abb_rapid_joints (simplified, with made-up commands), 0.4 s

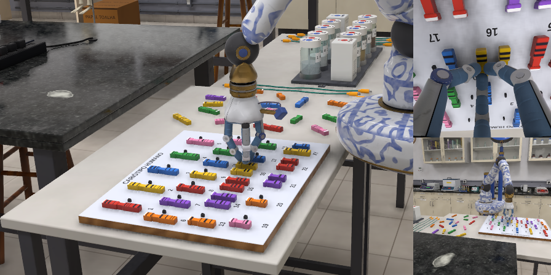R joints -54 34 -19 113 17 35 -30, 392 266 902, 1 -1 -100, 58 82 0, 6, tips 0 -11 146, 10 6 146, -9 5 146. Torso joints 578. Base. Camera -128 1631 1506, 38 -85 -35, -92 -39 -5
MoveAbsJ [-54.3,34.3,-18.7,113.1,17.3,34.9,-30.2], v10, fine, tool0;
g_MoveTo 5.6;
Set_thumb [0.0,-10.5,146.3];
Set_index [9.5,5.6,146.5];
Set_middle [-9.4,5.5,146.3];
Set_torso [578.4];
Set_base [0.0,0.0,0.0];

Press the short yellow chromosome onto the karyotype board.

MoveAbsJ [-52.4,36.1,-16.4,112.8,16.6,33.1,-34.6], v30, fine, tool0;
g_MoveTo 4.9;
Set_thumb [0.0,-10.5,147.3];
Set_index [9.5,5.5,146.9];
Set_middle [-8.4,5.5,146.3];
Set_base [-0.1,-0.1,0.0];
